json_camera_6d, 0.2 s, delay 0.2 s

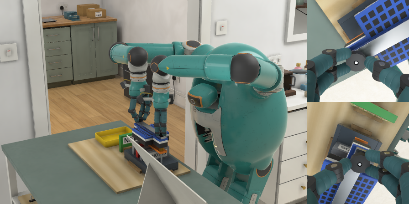R -53 57 1759, 2 95 32, 55 -28 79, 17, tips 0 -17 145, 12 18 146, -12 17 146. L 28 99 1636, 1 94 33, 8 -33 94, 17, tips 0 17 145, 12 -17 146, -12 -17 146. Base. Camera 797, 0 -95 -32
{"right": {"position": [-0.053, 0.057, 1.759], "rotation": [-0.836, -0.165, 0.523, 0.548, -0.280, 0.788], "gripper": 0.017, "thumb": [0.000, -0.017, 0.145], "index": [0.012, 0.018, 0.146], "middle": [-0.012, 0.017, 0.146]}, "left": {"position": [0.028, 0.099, 1.636], "rotation": [-0.997, -0.017, 0.077, 0.078, -0.330, 0.941], "gripper": 0.017, "thumb": [0.000, 0.017, 0.145], "index": [0.012, -0.017, 0.146], "middle": [-0.012, -0.017, 0.146]}, "base": [0.000, 0.000, 0.000]}

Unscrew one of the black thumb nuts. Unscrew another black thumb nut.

{"right": {"position": [-0.052, 0.057, 1.758], "rotation": [-0.999, 0.023, -0.034, -0.040, -0.325, 0.945], "gripper": 0.005, "thumb": [0.000, -0.018, 0.145], "index": [0.012, 0.019, 0.146], "middle": [-0.012, 0.018, 0.146]}, "left": {"position": [0.027, 0.099, 1.635], "rotation": [-0.857, 0.181, -0.483, -0.516, -0.280, 0.810], "gripper": 0.004, "thumb": [0.000, 0.018, 0.145], "index": [0.012, -0.018, 0.146], "middle": [-0.012, -0.018, 0.146]}, "base": [0.000, 0.000, 0.000]}
